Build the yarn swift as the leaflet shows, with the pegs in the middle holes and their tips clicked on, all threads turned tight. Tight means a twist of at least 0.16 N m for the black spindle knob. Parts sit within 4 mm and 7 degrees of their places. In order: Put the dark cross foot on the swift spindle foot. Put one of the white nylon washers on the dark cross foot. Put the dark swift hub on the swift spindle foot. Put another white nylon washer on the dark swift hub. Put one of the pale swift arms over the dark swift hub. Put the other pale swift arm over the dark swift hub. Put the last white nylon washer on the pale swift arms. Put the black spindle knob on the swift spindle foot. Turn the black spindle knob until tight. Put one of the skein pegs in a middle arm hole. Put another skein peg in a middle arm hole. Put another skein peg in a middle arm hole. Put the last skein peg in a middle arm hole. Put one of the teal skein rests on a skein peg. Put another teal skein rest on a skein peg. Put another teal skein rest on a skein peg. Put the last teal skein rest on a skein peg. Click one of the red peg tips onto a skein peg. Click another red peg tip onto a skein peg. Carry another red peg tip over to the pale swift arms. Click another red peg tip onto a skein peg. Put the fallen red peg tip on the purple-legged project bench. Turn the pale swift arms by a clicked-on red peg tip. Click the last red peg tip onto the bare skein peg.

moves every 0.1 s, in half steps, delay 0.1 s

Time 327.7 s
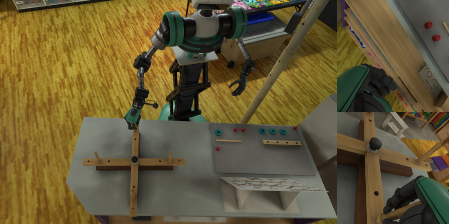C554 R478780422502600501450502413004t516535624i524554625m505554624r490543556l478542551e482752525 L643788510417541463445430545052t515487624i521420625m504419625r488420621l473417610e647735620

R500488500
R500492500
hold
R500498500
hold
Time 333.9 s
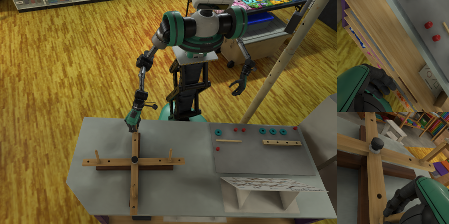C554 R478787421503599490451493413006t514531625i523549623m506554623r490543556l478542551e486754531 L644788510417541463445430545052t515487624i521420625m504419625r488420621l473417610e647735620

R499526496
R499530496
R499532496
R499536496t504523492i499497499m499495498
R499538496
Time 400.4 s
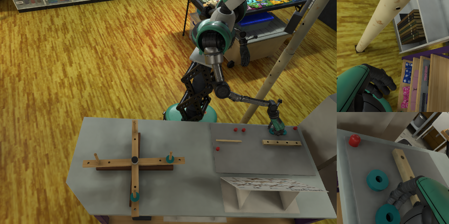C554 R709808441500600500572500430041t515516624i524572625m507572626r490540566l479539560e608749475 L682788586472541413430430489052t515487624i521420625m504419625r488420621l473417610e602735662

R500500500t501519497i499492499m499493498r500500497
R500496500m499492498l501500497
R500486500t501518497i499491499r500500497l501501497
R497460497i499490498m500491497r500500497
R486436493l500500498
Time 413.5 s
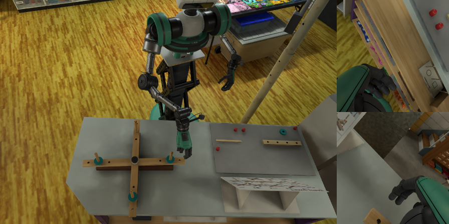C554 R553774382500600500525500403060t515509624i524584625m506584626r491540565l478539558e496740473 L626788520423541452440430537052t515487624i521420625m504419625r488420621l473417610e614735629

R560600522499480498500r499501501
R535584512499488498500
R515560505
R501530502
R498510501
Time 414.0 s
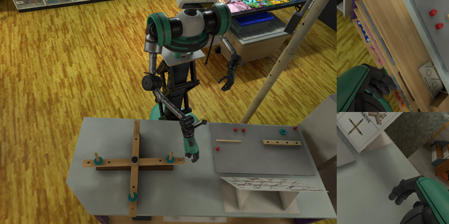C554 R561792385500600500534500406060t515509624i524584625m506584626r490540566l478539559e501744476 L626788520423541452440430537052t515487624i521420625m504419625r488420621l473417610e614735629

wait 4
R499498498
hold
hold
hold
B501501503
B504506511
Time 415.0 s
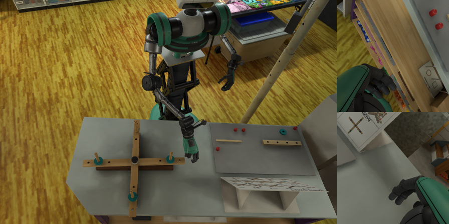C554 R561792385500600500534500406060t515509624i524584625m506584626r490540566l478539559e501744476 L626788520423541452440430537052t515487624i521420625m504419625r488420621l473417610e614735629

R502500499 B508512524
B513519537
B517525549
B520531559
B522536567
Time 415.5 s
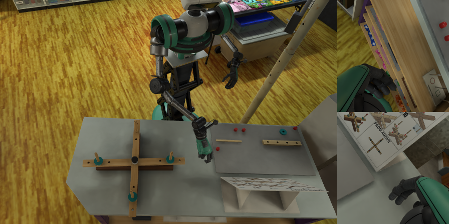C554 R590792386501600500545500411060t515509624i524584625m506584626r490540566l478539559e524743468 L639788527429541443435430530052t515487624i521420625m504419625r488420621l473417610e615735636

B524539574
B526541579
B526543582
B526543582
B526542580
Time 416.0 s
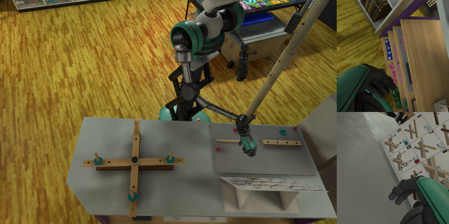C554 R651792398500600500565500424060t515509624i524584625m506584626r490540566l478539559e563743462 L664788547445541428430430513052t515487624i521420625m504419625r488420621l473417610e614735646

B525540576
B523537569
B520532561
B517526552
B514520541
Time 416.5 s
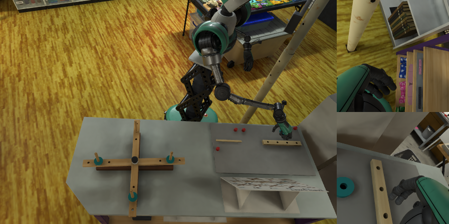C554 R711792428500600500582500443060t515509624i524584625m506584626r490540566l478539559e609743466 L685789575465541416429429495052t515487624i521420625m504419625r488420621l473417610e611735657

B510514528
B505507514
hold
hold
hold
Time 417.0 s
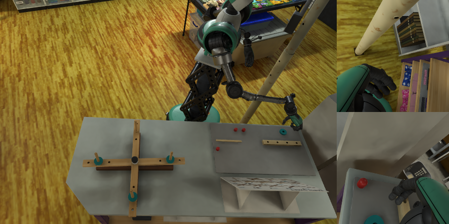C554 R729792441500600500587500451060t515509624i524584625m506584626r490540566l478539559e624743470 L690789585473541413430429489052t515487624i521420625m504419625r488420621l473417610e609735660

hold
hold
hold
hold
hold
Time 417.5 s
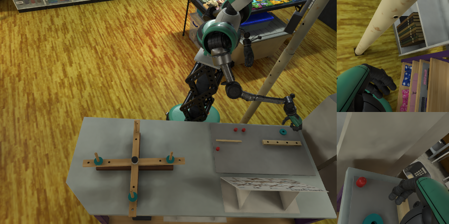C554 R728792441500600500587500451060t515509624i524584625m506584626r490540566l478539559e623743470 L690788585473541413430430489052t515487624i521420625m504419625r488420621l473417610e609735660

R497502500
R497518500
R496538501
R494556502
R496562501
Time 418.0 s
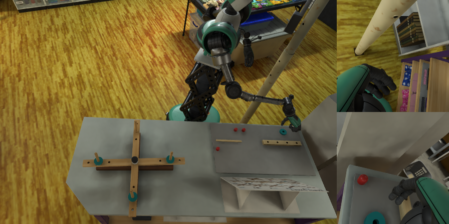C554 R728796441500600500587500451060t515509624i524584625m506584626r490540566l478539559e623744471 L690788585473541413430430489052t515487624i521420625m504419625r488420621l473417610e609735660

R497554500
R497536500
R498518501
hold
R500500500
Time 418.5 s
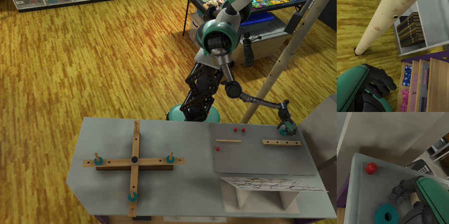C554 R727807441500600500587500451061t515509624i524584625m506584626r490540566l478539559e624745473 L690788585473541413430430489052t515487624i521420625m504419625r488420621l473417610e609735660

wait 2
R500502500
R500506500
R500510500
R500510500
R500510500
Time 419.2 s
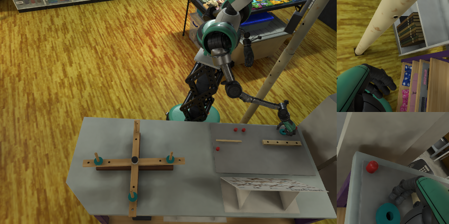C554 R727808441501600500587500451060t515509624i524584625m506584625r490540566l478539559e624745473 L690788585473541413430430489052t515487624i521420625m504419625r488420621l473417610e609735660

R500498500
Rt500501500m500502500
hold
hold
hold
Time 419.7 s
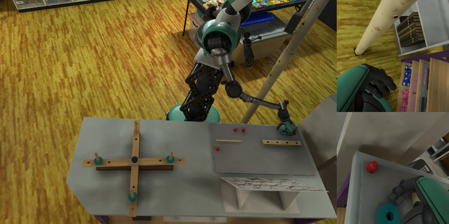C554 R727808441500600500587500451060t515509624i524584625m506585625r490540566l478539559e624745473 L690788585473541413430430489052t515487624i521420625m504419625r488420621l473417610e609735660

hold
R500498500498502501500t500504500i500496500m500496500
Rt500505500i500495500m500495500
R501500502t500505500i500495500
R498502501t500504500i500495500m500495500
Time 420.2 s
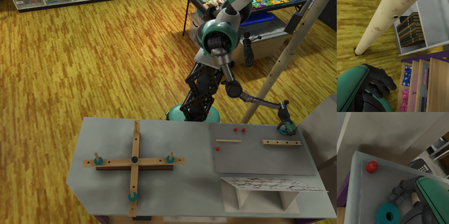C554 R727808441500600499587500450053t515513624i524580625m506581625r490540566l478539559e625745474 L690788585473541413430430489052t515487624i521420625m504419625r488420621l473417610e609735660

Rt500504500i500495500m500495500
Rt500504500i500495500
Rt500504500i500495500m500496500
Rt500504500i500495500m500496500
Rt500504500i500495500m500496500
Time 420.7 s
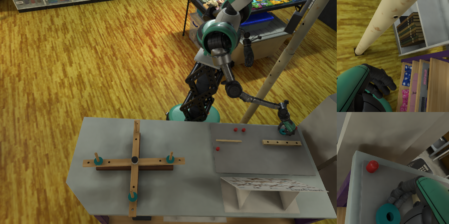C554 R727808441500600499587500450041t515518624i524573625m506575625r490540566l478539559e625745474 L690788585473541413430430489052t515487624i521420625m504419625r488420621l473417610e609735660

Rt499500500i501500500m501500500
Rt500507499i500498499m500498499
Rt501513498i499495499m500495499r500500497l501500497
R500496500t502518497i499492499m499492498
R500488500i499492499m500492498
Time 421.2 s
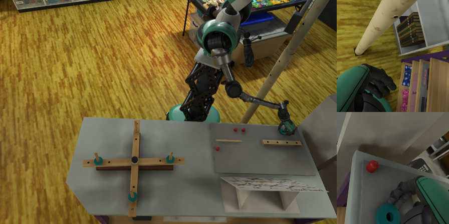C554 R727808441500600499587500450038t515520624i524572625m506574625r490540563l479539557e624745474 L690788585473541413430430489052t515487624i521420625m504419625r488420621l473417610e609735660

R497464500t501517496i499490498m500491497r500500497l501501498
R487440498500496500500m500490498l501501498
R455430489500490500500r500500497l501501498
R421434479501484502500m500491498r500501497l500500498
R398440475501480502500
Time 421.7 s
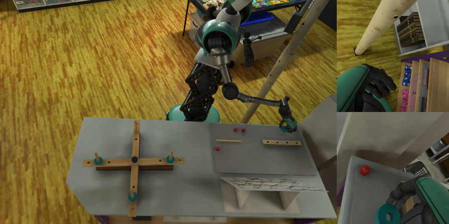C554 R719795439500600499589500455037t515520624i524572625m506573625r490541560l479540554e614746468 L690788585473541413430430489052t515487624i521420625m504419625r488420621l473417610e609735660

R393442472503478500500t502518496r500501497l500500498
R390446472503478500500
R390446472501478502500
R391446473501478502500r500501499l500501499
R391446473501480502500
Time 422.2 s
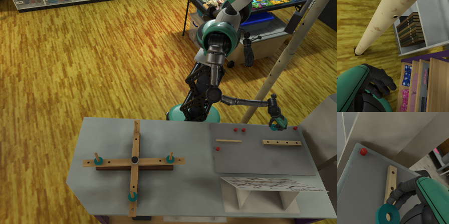C554 R691781431500600499596500473037t515520624i524572625m506573625r490541557l479540552e586740456 L690788585473541413430430489052t515487624i521420625m504419625r488420621l473417610e609735660

R390446472503480500500
R391446470503478500500r500501499l500501499
R391446470501478502500e412444497
R393446472501478502500e423466515
R393444472501478502500e434486528
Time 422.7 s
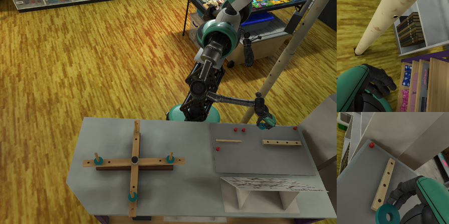C554 R664767424500600499600500491037t515520624i524572625m506573625r490543556l478542551e562727454 L690788585473541413430430489052t515487624i521420625m504419625r488420621l473417610e609735660

R393444472501478502500
R391444470501478502500
R391448470501478502500
R393448472501480502500
R400452474501480502500
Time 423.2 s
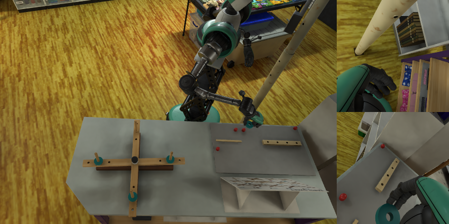C554 R637754417500600499599500510037t515520624i524572625m506573625r490543556l478542551e551728462 L690788585473541413430430489052t515487624i521420625m504419625r488420621l473417610e609735660

R422462478501484502500
R449474484501490502500
R474486491
hold
hold
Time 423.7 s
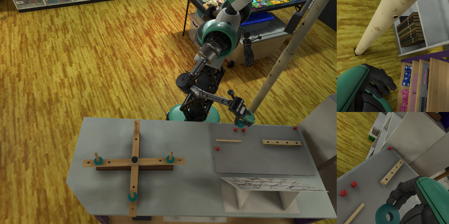C554 R625748413500600499598500518037t515520624i524572625m506573625r490543556l478542551e549728463 L690788585473541413430430489052t515487624i521420625m504419625r488420621l473417610e609735660

hold
B500499497
B498495489
B495489476
B492483463
B490477451
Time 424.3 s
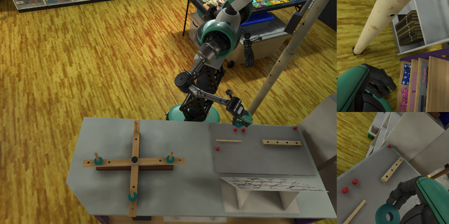C554 R620748412499600499599501515037t515520624i524572625m506573625r490543556l478542551e545728464 L690789582470541414430429491052t515487624i521420625m504419625r488420621l473417610e611735659

B488473441
B486469432
B485467425
B484464420
B483464418
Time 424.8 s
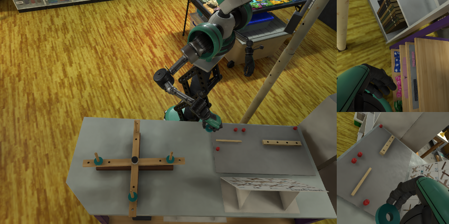C554 R569748404499600500600501490037t515520624i524572625m506573625r490543556l478542551e505728474 L678788552450541424430430508052t515487624i521420625m504419625r488420621l473417610e622735644

R498500501 B482463418
B483465421
B484466425
B486470432
B488473440
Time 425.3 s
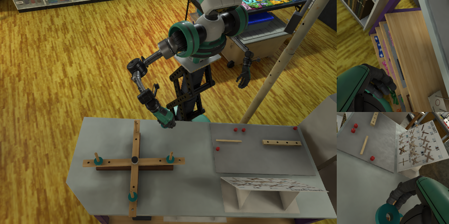C554 R510748411500600500593500463037t515520624i524572625m506573625r490543556l478542551e470728495 L656788522431541441434430528052t515487624i521420625m504419625r488420621l473417610e628735627

Rt503517497m500491497 B490478450
B492482462
B495488475
B498494488
hold
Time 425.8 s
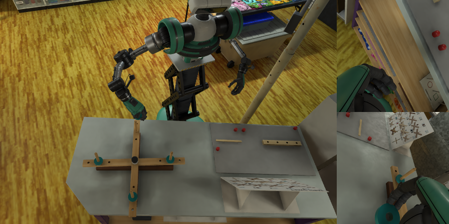C554 R481748421500600500587500450037t517520624i524572625m506572625r490543556l478542551e456728508 L642788510423541451439430537052t515487624i521420625m504419625r488420621l473417610e629735620

hold
Rt500518496
hold
hold
R494512502494500500500
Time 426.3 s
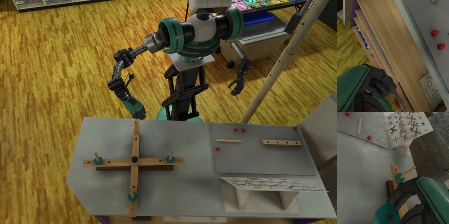C554 R482748421499600500587500450037t516520624i524572625m506572625r490543556l478542551e456728508 L642788510423541451439430537052t515487624i521420625m504419625r488420621l473417610e629735620

R493522504489500499500t501515497i498492498m500493498
R491534505483500499500t500512498i499493499m500494498
R490538504480498499500
R491540502485498498500
R494536502490500498500
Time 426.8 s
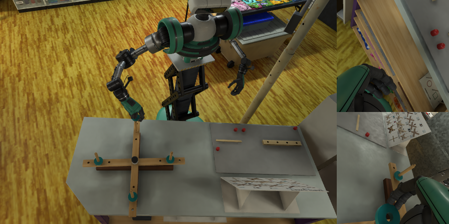C554 R480755421501599488587493451038t516519624i524572625m506572625r490543556l478542551e460734515 L642788510423541451439430537052t515487624i521420625m504419625r488420621l473417610e629735620

R497528503
R500520500
R500514500
R502510499
R500508497506500500500
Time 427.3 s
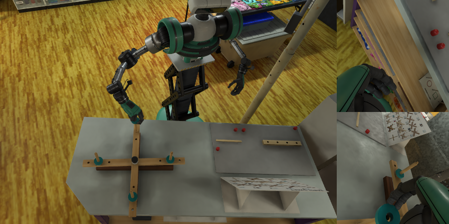C554 R479761421501599485587492451038t515519624i524572625m506572625r490543556l478542551e461736517 L642788510423541451439430537052t515487624i521420625m504419625r488420621l473417610e629735620

R500508497511500501500
R499508496517500501500
R500508494520500501500
R500508494516500500500
R500508497511500501500
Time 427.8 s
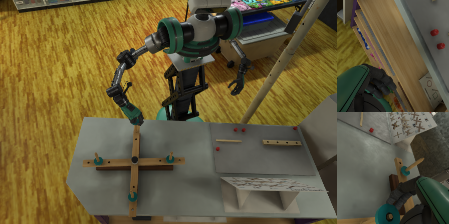C554 R479764420501600497587498451038t515519624i524572625m506572625r490543556l478542551e459733511 L642788510423541451439430537052t515487624i521420625m504419625r488420621l473417610e629735620

R499506498506500500500
hold
hold
hold
hold
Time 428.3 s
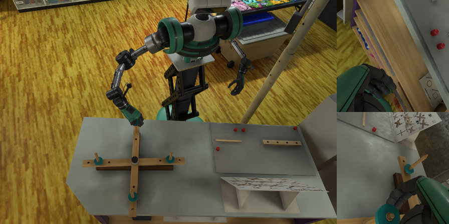C554 R479765420501600501587500451038t515519624i524572625m506572625r490543556l478542551e459732510 L642788510423541451439430537052t515487624i521420625m504419625r488420621l473417610e629735620

hold
R503500500
hold
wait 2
R500514500
R501532502
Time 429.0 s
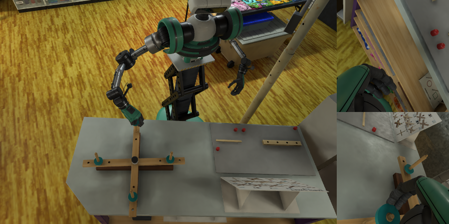C554 R480765420501600501587500451038t515519624i524572625m506572625r490543556l478542551e459732510 L642788510423541451439430537052t515487624i521420625m504419625r488420621l473417610e629735620

R501550502
R500558503
R500560503
R500556503e505508506
R501542502
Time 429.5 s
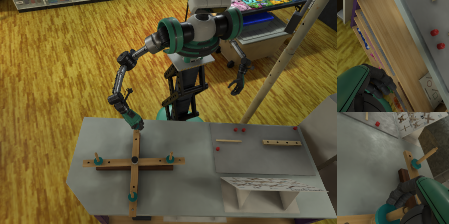C554 R480778421501600501587500451038t515519624i524571625m506572625r490543556l478542551e461736512 L642788510423541451439430537052t515487624i521420625m504419625r488420621l473417610e629735620

R500528500
R500514500
R500504500
hold
hold
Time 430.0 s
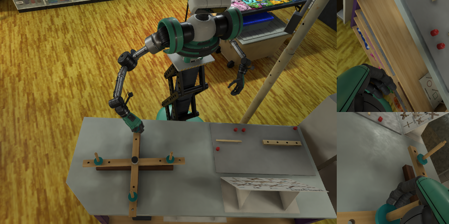C554 R480784421501600501587500451038t515519624i524572625m506572625r490543556l478542551e461736512 L642788510423541451439430537052t515487624i521420625m504419625r488420621l473417610e629735620

hold
R500498500t501508499i499496499m500497499
Rt500501500i500499500m500499500
Rt500499500i500501500m500501500
R500498500t500499500i500502500m500501500
R500496500t500498500i500502500m500502500
R500488500t500498500i500503500m500503500
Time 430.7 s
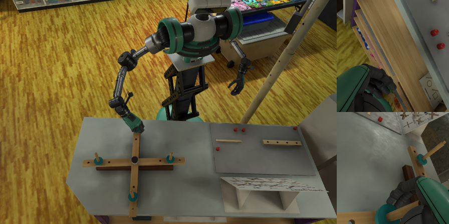C554 R480783421501600501587500451042t515517625i524574626m506575625r490543556l478542551e461736512 L642788510423541451439430537052t515487624i521420625m504419625r488420621l473417610e629735620

R500462500t500493500i500508500m500507500r500499502l500499502
R500430500t500493500i500510500m500508500r500499504l500499503
R500398500r500497505l501498506
R504382499r500499506l500499504
R527394495
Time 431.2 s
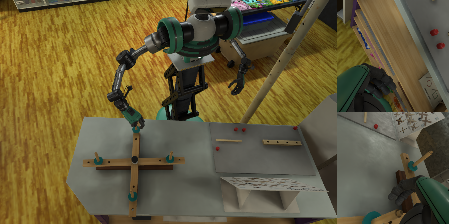C554 R480767421500600501587500450058t515510625i524584626m506583625r490541560l478540555e459734512 L642788510423541451439430537052t515487624i521420625m504419625r488420621l473417610e629735620

R557424490m500501500r500500504l500500502
R592474486e496488477
R615514482r500500502e499494477
R626536483l501500501
R629542483
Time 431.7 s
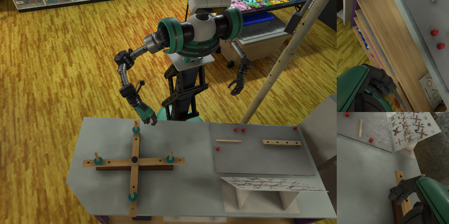C554 R503758418500600501587501451060t515509625i524584626m506584625r490540565l478540558e458730504 L642788510423541451439430537052t515487624i521420625m504419625r488420621l473417610e629735620

R629542483l500500501
R629540480l500499501
R629540480
R630540481
R630542481e556534437
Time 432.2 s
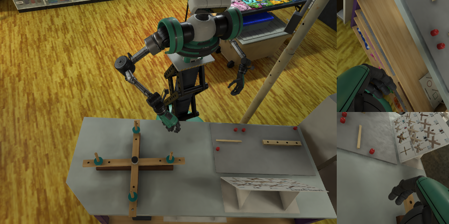C554 R532767414500600502587501451060t515509625i524584626m506584625r490541566l478539559e460728492 L642788510423541451439430537052t515487624i521420625m504419625r488420621l473417610e629735620

R630542481e576554444
R630540481497500500500e591562449
R630540481
R632540480
R633540482
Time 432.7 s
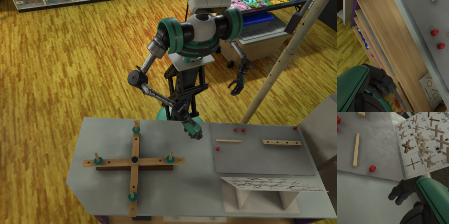C554 R565778410500600501587501450060t515509625i524584626m506584625r490541566l479539559e480740478 L642788510423541451439430537052t515487624i521420625m504419625r488420621l473417610e629735620

R633540482
R631540483
R626540483
R619536484
R593528488497500500500
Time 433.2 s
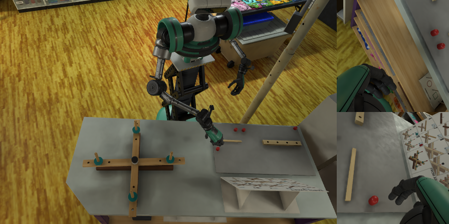C554 R597788406500600502587501450060t515509625i524584626m506584625r490541566l479539559e508746469 L642788510423541451439430537052t515487624i521420625m504419625r488420621l473417610e629735620

R563518493
R531510496
hold
hold
hold
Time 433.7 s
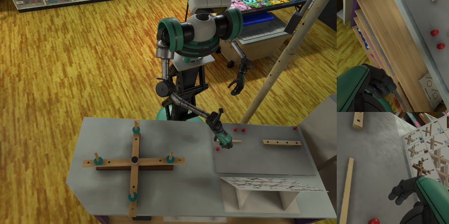C554 R608791404500600501587500450060t515509625i524584626m506584625r490541566l479539559e521746467 L642788510423541451439430537052t515487624i521420625m504419625r488420621l473417610e629735620

R499522498497500500500t500502500i500498500m500497500
R496544498t500508500i500492500m500492500
R497564500499498498500t500511500i500488500m500489500
R497568500t500502500i500499500m500499500
R499558498t500508499i499497499m500497499r500500499l500500499
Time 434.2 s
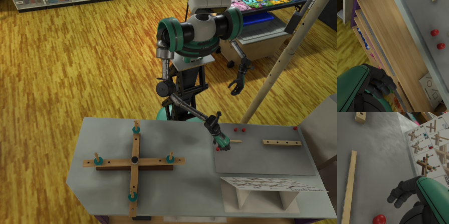C554 R608802404500600499587499451043t515518625i524575626m506575625r490541566l479539559e522747469 L642788510423541451439430537052t515487624i521420625m504419625r488420621l473417610e629735620

R499538498t500502500i500497500m500497500r500500501l500500501
R500518500t500504500i500495500
Rt500503500i500498500m500499500r500500501l501500500
Rt501511498i499495499m500496499r500500497l501501498
Rt500501500i500499500m501500500r500500499l501500500
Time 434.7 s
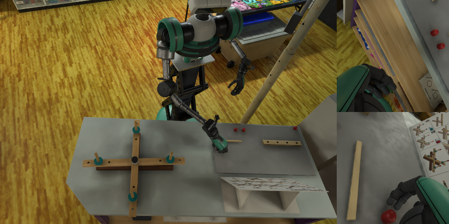C554 R608807404501600499587499451036t515522624i524573625m506573625r490540566l479539560e523748470 L642788510423541451439430537052t515487624i521420625m504419625r488420621l473417610e629735620

Rt499500500i500498500m500498500l500500501
Rt499501501i500497501m500496501
R500498500i500496500r500500501
Rt500504500i500495500m500496500
Rt500505500i500494500m500495500
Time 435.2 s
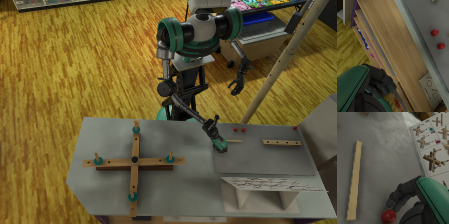C554 R608807404501600499587499451026t515527624i523568625m506568625r490540566l479539560e523748470 L642788510423541451439430537052t515487624i521420625m504419625r488420621l473417610e629735620

Rt500505500m500495500
Ri500495500m500495500
Rt500504500i500494500m500495500
Rt500499500i500496500m500500499
Rt501509497i499496498m500497498r500500499l500500499
